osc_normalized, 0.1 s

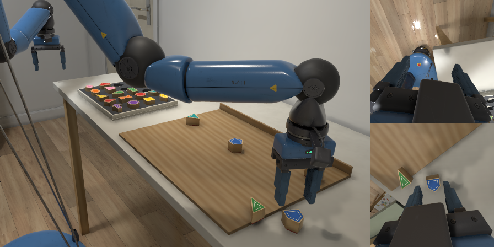R 314 -708 67, 0 0 -100, 82 -57 0, 48. L 355 447 69, 0 0 -100, 87 -50 0, 94. Base. Camera -227 -974 462, 63 66 -41, 73 -68 2

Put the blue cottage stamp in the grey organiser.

[-0.002, -0.002, 0.000, 0.002, -0.005, -0.005, -0.02, 0.000, 0.000, 0.000, 0.000, 0.000, 0.000, -1.00, 0.000, 0.000, 0.000]
